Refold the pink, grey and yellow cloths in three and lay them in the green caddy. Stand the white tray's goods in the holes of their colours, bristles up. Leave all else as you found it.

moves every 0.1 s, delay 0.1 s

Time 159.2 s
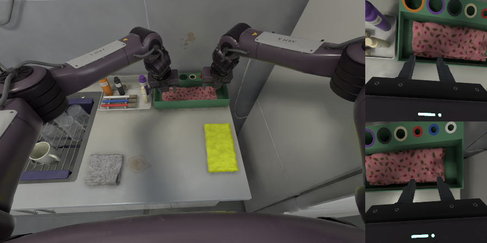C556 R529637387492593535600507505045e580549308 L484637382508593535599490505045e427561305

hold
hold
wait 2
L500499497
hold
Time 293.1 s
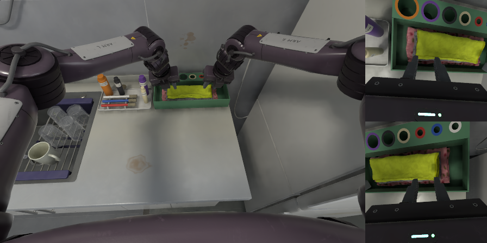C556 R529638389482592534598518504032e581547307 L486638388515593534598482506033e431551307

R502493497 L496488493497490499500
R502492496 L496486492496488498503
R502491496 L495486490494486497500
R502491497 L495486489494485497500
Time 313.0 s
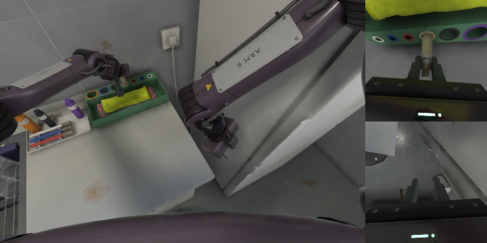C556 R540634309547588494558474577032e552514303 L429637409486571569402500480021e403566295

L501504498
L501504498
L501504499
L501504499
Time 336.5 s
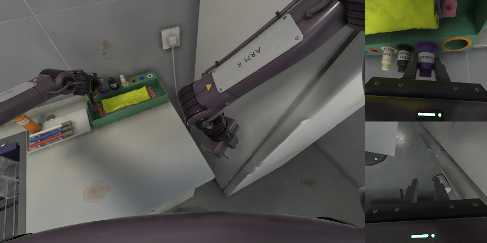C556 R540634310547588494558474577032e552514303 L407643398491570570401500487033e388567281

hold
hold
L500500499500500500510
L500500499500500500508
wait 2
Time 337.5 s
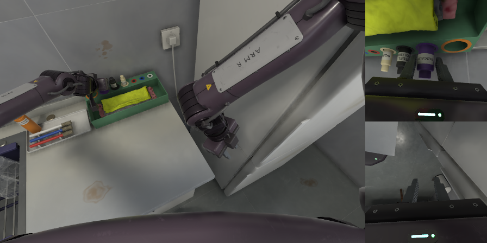C556 R540634310547588494558474578032e552514304 L407643398491570570401500487041e388568281

hold
L502493493
L503486486
L504479480
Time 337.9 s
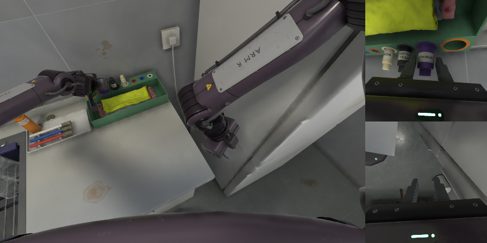C556 R540634310547588494558474577032e552514303 L407641395491570570401500487041e385566279

L504475476500500500504
L500477473499498500500
L493482471499495500506
L483487469500493500500e486489479
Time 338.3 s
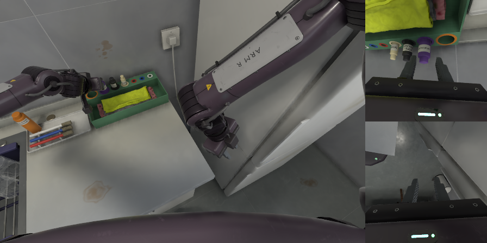C556 R540634310547588494558474577032e552514304 L406631384488571570401500483047e378562270

L473492467500492500500
L466493466500492500500
L464495466500492500504
L463497470500492500500
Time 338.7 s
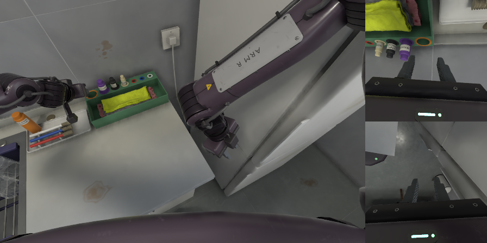C556 R540634310547588494558474577032e552514304 L392628369480571568404500471051e371558256

L464499473500492500500
L465500474500492500500
L465501474500493500500
L463501475500493500500
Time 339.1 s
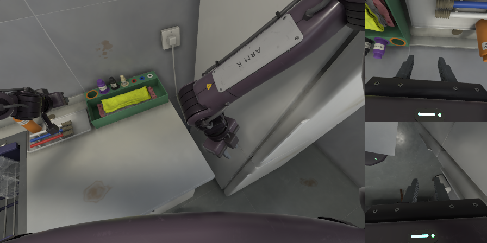C556 R540634310547588494558474577032e552514304 L373629357471571565409500459051e368554244

L463501475500492500503
L463501476500492500500
L463502478500493500500
L465502481499494501500
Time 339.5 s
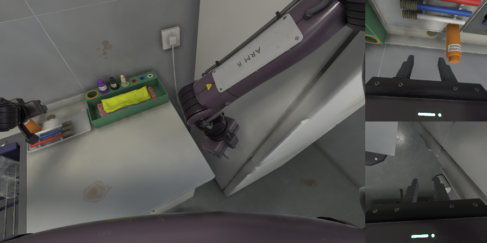C556 R540634310547588494558474577032e552514304 L358630348465571561413501450054e367551235

L468503485500494501500
L475503488500495500500
L481502490500497500500
L491500495
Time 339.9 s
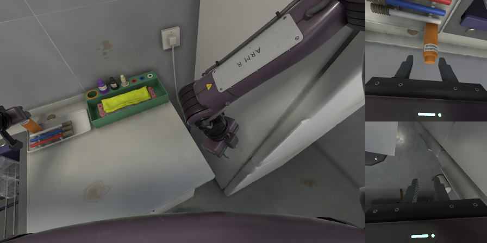C556 R540634310547588494558474577032e553514304 L346632343460571558417500444054e367550232

L498499498500499500500
hold
hold
hold
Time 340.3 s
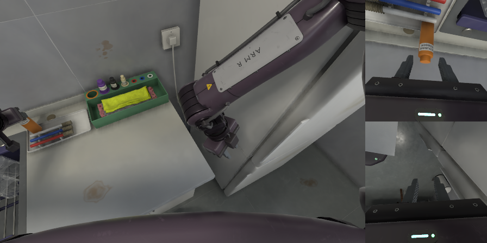C556 R540634310547588494558474577032e552514304 L345632343460571558418500443054e367550232

hold
L500502502
L497507505
L495511508
L493512510
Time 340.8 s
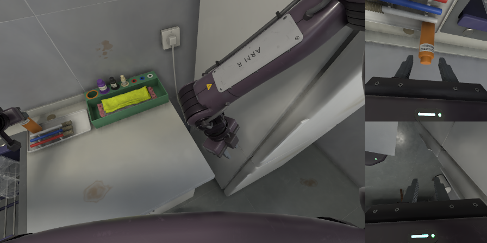C556 R540634310547588494558474577032e552514304 L344634345460571558418500443054e367552236

L493513511
L493512510
L495510508
L496507506500500501500
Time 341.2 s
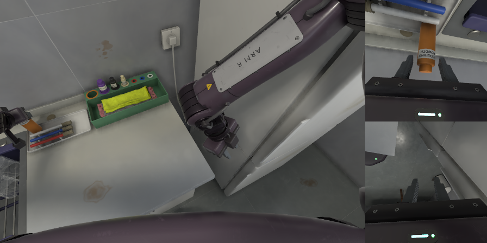C556 R540634310547588494558474578032e553514304 L341641350460571558418500443054e368555241

hold
L500499500
L501499499501500500492
hold
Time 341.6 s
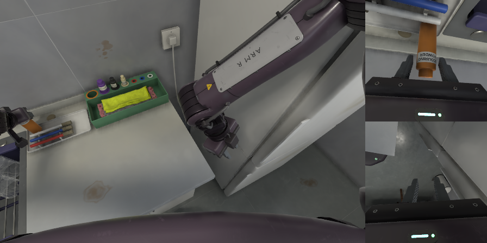C556 R540634310547588494558474577032e552514304 L340642351460571558418500443054e368556243

L501499499500500500500
L501498499
L501498499500500500492
L501498499500500500492
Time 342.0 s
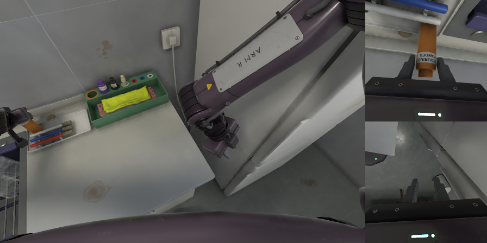C556 R540634310547588494558474577032e553514304 L340642351460571558418500443042e368556243

L501498499500500500492
hold
hold
L501498499500500500492
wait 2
L502489500
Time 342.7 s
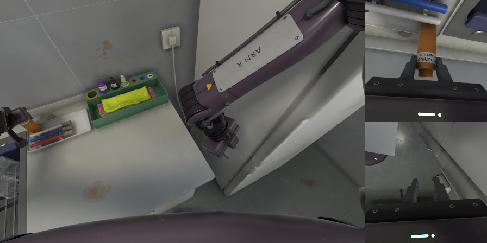C556 R540634310547588494558474578032e553514304 L340642351460571558418500443039e368556243

L502479500
L502473500
L505470501500501501500
L516470509500504500500
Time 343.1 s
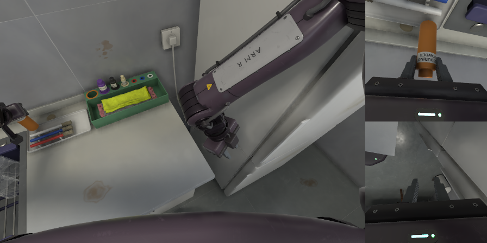C556 R540634310547588494558474577032e553514304 L341633352460571558417500444039e368553240

L526473516500506500500
L534480521500508500500
L537486523500509500500e502502518
L538490524501509500500e503501520
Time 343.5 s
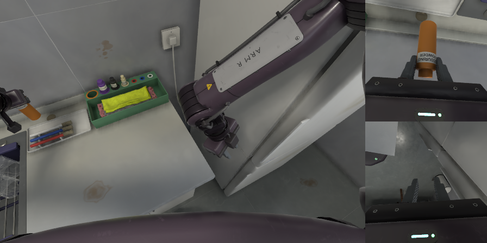C556 R540634310547588494558474577032e552514304 L354623361468571562411500454039e368553244

L537492524501509500500
L537495524500509500500
L536495525500510500500
L536497526500510500500
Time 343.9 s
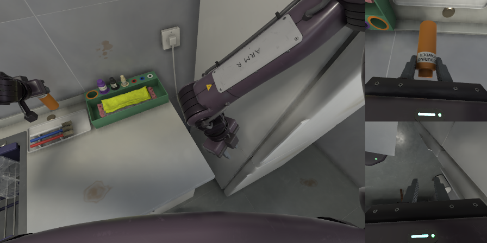C556 R540635310547588494558474577032e552514304 L370621372477571567405500467039e370555253

L537498527501509500500
L537499528501508500500
L536501529500508500500
L531503526500508500500e514502530
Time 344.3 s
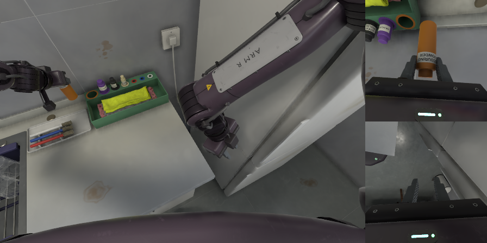C556 R540634310547588494558474578032e552514304 L386621385486571569402500480039e375558265

L525504520500507500500e512502523
L517507512
L510511505
L504507501501500501500
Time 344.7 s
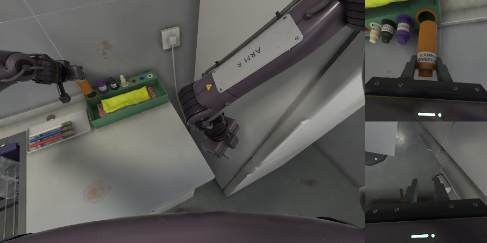C556 R540634310547588494558474578032e552514303 L394625391490571570401500486039e379560271

L502501499
hold
hold
hold
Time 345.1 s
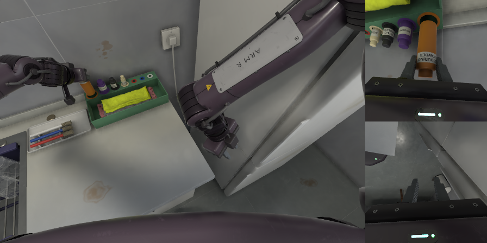C556 R540634310547588494558474578032e552514304 L394626392490571570401499486039e379560271

L501500499
L501502498
L501503498
L501504498
L501504498
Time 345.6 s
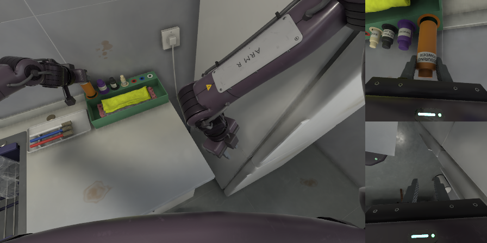C556 R540634310547588494558474577032e552514304 L394628392490570570401500486039e379561271

L501504499
L501504499
L502504499
L501504499
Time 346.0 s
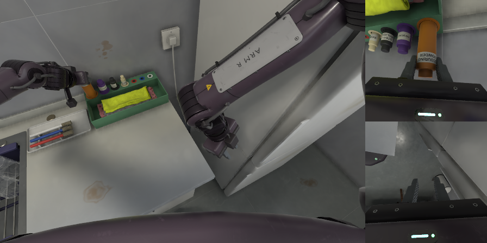C556 R540634310547588494558474577032e552514304 L394630391490571570401499486039e379562272

L501504498
L501504498
L501504499
L501504499
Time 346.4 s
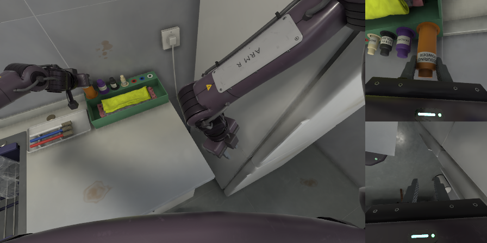C556 R540634310547588494558474577032e552514304 L394633392490571570401500486039e380563272

L501504499
L501504498
L502503498
L502503499
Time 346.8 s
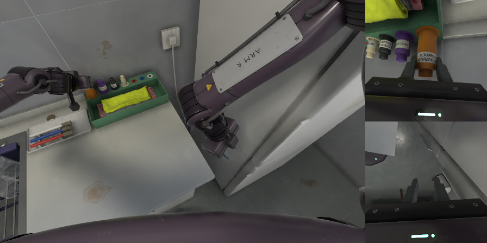C556 R540634310547588494558474577032e552514304 L394636391490571570401500486039e380564272

L501504499
L501504499
L501504499
L501504499
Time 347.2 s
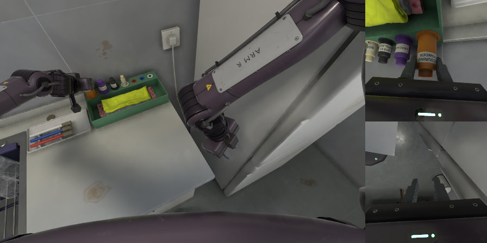C556 R540634310547588494558474577032e552514304 L395638392490571570401500487039e381565273

L501504498
L501503498
L500504499
L501504499
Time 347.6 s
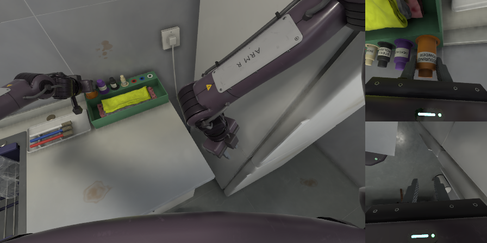C556 R540634310547588494558474577032e552514304 L394640391490570570401499486039e381566273

L501504499
L501502499
L501498499
hold
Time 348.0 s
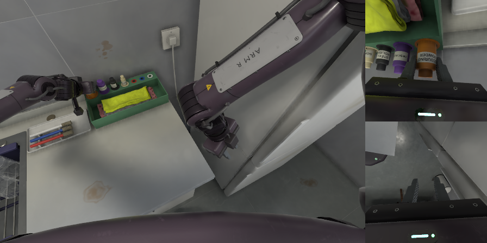C556 R540634310547588494558474577032e552514304 L394642392490570570401500486039e381566273

L501498499
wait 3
L501499499500500500510
L501499499500500500508
hold
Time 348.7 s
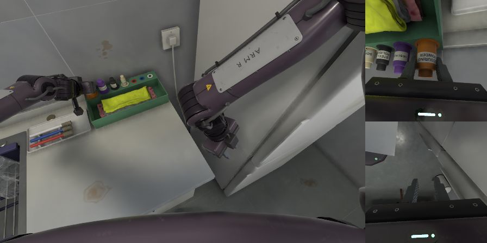C556 R540634310547588494558474577032e552514304 L394642392490571570401500486039e381566273

hold
hold
hold
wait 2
L502492493
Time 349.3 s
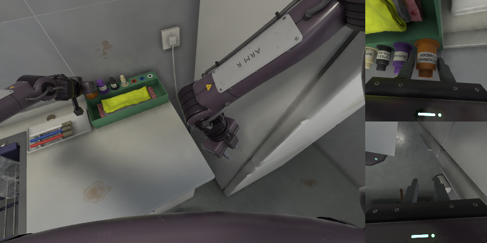C556 R540634310547588494558474577032e552514304 L394642392490571570401500486047e381566273

L503485486
L504477479
L505474474499501500500
L503481475496503503500
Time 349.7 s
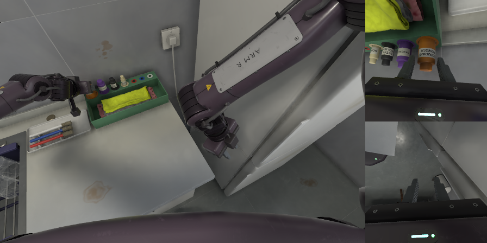C556 R540634310547588494558474577032e552514304 L395635385490571570401499487047e376562266

L500492478493505507497
L498498481491507510500
L496501482489508511500
L495501483489508512500
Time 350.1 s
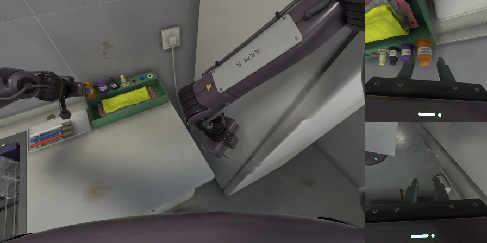C556 R540634310547588494558474577032e552514304 L395632376488577563401487496044e374559264

L495500484489508512496
L495500485489508511500
L494500486489508511500
L493501486489508512500
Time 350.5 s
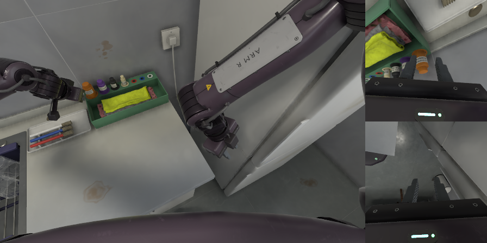C556 R540634310547588494558474577032e552514304 L391632368480584550406469514040e375558266

L493500487489508512495e506494513
L492500487489508512500
L492500486488508511500
L493501485488508510500
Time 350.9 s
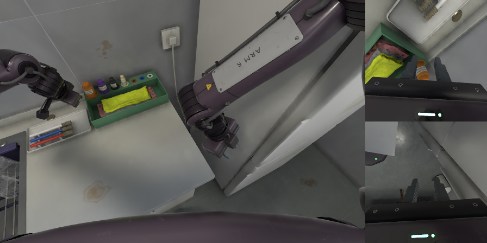C556 R540634310547588494558474578032e552514304 L388633363470587539416457532035e377555270

L493501485488508509496
L493502484486508507500
L493504484485507506497
L493506484485507506500
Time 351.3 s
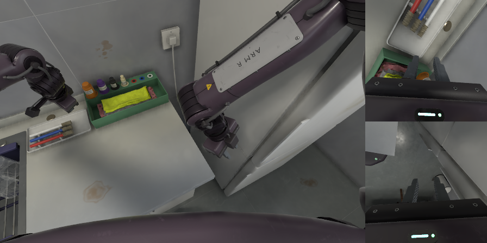C556 R540634310547588494558474577032e552514304 L384634357464590527425456549028e379555274

L493507484485508505500e510495515
L492508484484508505500e512494517
L491509484485507505495e514496518
L492511483485507505500e514495518
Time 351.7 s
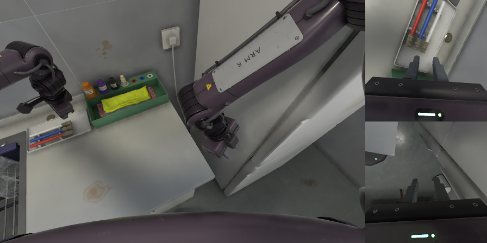C556 R540635310547588494558474577032e552514304 L380640350458591507437465569023e383553280

L491511484485508505497e515497518
L491512484485508506500e516500518
L491513484485507505500e518500519
L491512486486507505500e519502519
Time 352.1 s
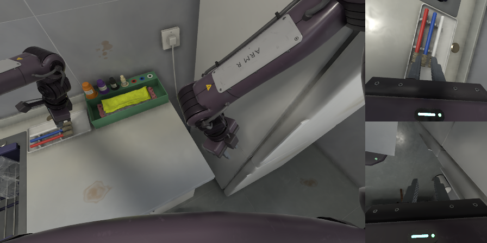C556 R540634310547588494558474577032e552514304 L375645343451587492448479583020e389551286

L492510488488506505497e518501516
L494508490490505503500
L496506492493504502500
L498503494
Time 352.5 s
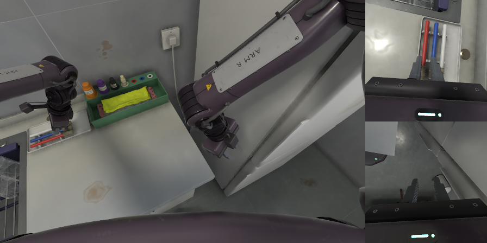C556 R540635310547588494558474577032e552514304 L372649339446582483456490589017e395553291

L500499497499500501500
hold
L501499499
hold
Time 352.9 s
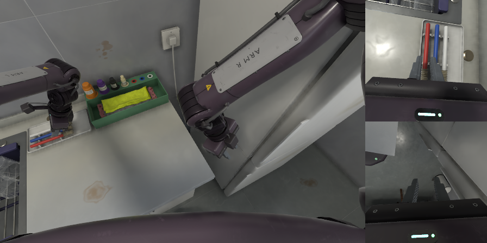C556 R540635310547588494558474578032e552514304 L371650339445581482456490589017e395553291

hold
L501501499
L500504499
L500505499499500499500
L499504499
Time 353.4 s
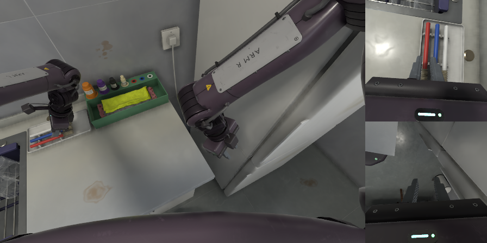C556 R540635310547588494558474577032e552514304 L371652339445582481456491589017e396554292

L499503499
L499503498499500500500
L499504498
L499504498
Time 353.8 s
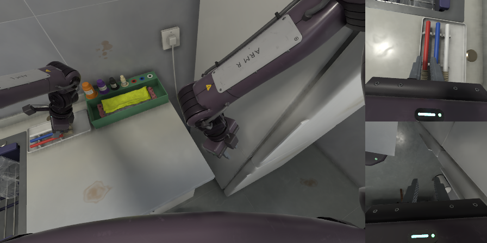C556 R540635310547588494558474577032e552514304 L370654339446582480456493590017e397556292

L499504498
L499504498
L498503498
L498503498
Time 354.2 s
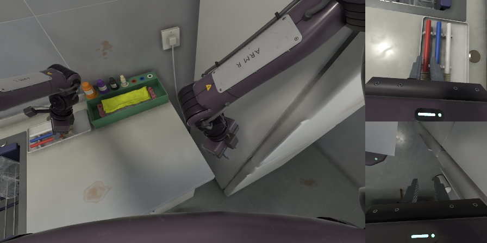C556 R540635310547588494558474577032e552514304 L369656338446582480456492590017e397557292

L498503497
L498503497
L497503497
L498503498
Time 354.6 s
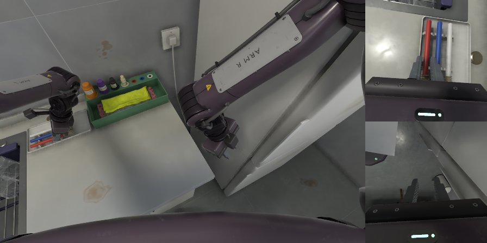C556 R540635310547588494558474577032e552514304 L368658338446582480456492590017e397558292

L498502498
hold
hold
hold
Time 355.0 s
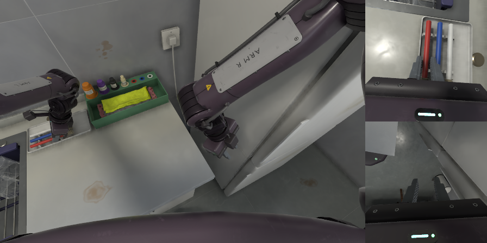C556 R540635310547588494558474577032e552514304 L367659337446582480456492590017e397559292

hold
L501499498500500500493
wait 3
L501498499500500500496
hold
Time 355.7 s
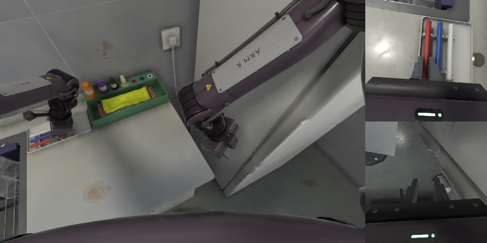C556 R540635310547588494558474577032e552514304 L367659337446582480456493590011e397559292

L501498499500500500496
L501499499501500500504
hold
hold
hold
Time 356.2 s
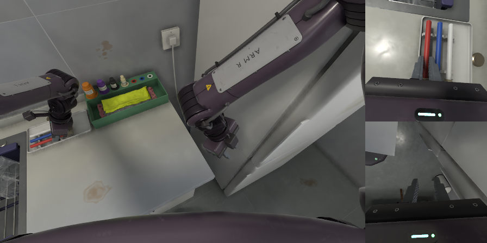C556 R540635310547588494558474577032e552514304 L367659337446582481456492590010e396559292

hold
hold
L504490499
L506481500
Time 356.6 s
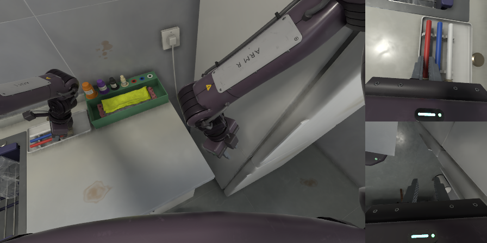C556 R540635310547588494558474577032e552514304 L368658337446582481456492590011e396558291

L507477501504497498500
L508478502508494496500
L508478502510493494500
L508479503512492493500
